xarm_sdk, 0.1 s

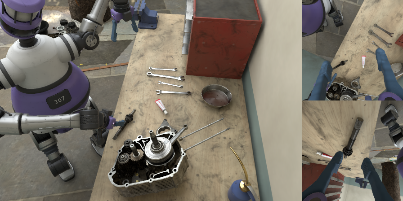R 481 138 87, -24 56 -79, -90 -43 -3, 45. L 271 353 328, 0 0 -100, 0 100 0, 100. Camera 1068 -105 961, -51 38 -77, 61 79 -1
right.set_servo_cartesian([481.2, 137.7, 86.7, -177.7, 37.6, -63.2])
right.set_gripper_position(379)
left.set_servo_cartesian([270.7, 353.5, 327.6, -179.9, 0.1, -179.9])
left.set_gripper_position(850)

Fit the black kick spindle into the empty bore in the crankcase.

right.set_servo_cartesian([490.3, 142.2, 70.5, -179.4, 39.3, -67.2])
left.set_servo_cartesian([270.7, 353.4, 327.8, -179.9, 0.1, -179.9])
